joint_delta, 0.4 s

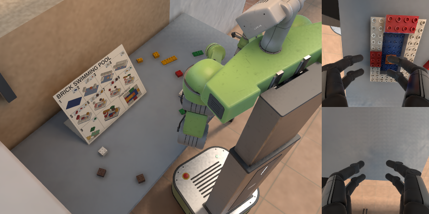R joints 30 -37 94 49 51 -135 88, 395 -382 70, 0 0 -100, 38 -92 0, 50, tips 19 -33 147, 18 33 147, -18 33 147, -18 -33 146. L joints -49 -20 67 67 63 -151 -44, 331 -95 58, 0 0 -100, 92 40 0, 51, tips 18 33 136, 18 -34 137, -18 -34 137, -18 34 137. Torso joints 638. Base. Camera -332 627 1249, 48 -31 -82, -54 -84 0

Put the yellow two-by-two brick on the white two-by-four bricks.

R500500500500500500500501t500499501i500499500m500500500r500500500 L500500500500500500500575t501540510i500460510m500460510r500539510 B500500500
